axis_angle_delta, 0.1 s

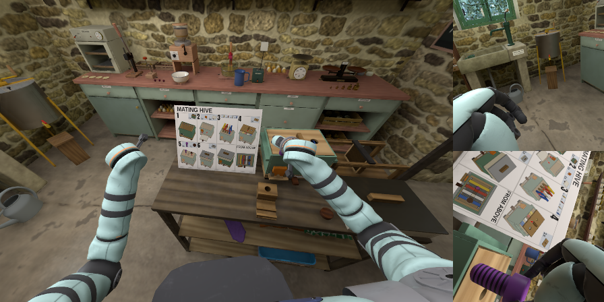R 505 -291 1150, 49 -65 -57, 80 61 0, 17, tips 13 19 104, 12 59 105, 5 37 53. L 497 301 1134, 57 -5 -82, -19 -98 -7, 23, tips 14 -14 91, 14 -64 91, 5 -36 62. Base. Head -6 45. Camera 75 -9 1566, 70 -8 -71, -11 -99 0

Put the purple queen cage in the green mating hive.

right position: 4.3 -3.0 -0.3; rotation: -0.01 -0.09 -1.00 5.0; gripper: 0.2; thumb: 0.2 2.6 -0.8; index: 0.4 -2.5 -0.9; middle: 0.0 0.0 0.0
left position: 0.0 0.0 0.0; gripper: 2.4; thumb: 0.0 0.0 0.0; index: -0.1 -0.1 0.1; middle: 0.0 0.0 0.0
base: 0.0 0.0 0.0
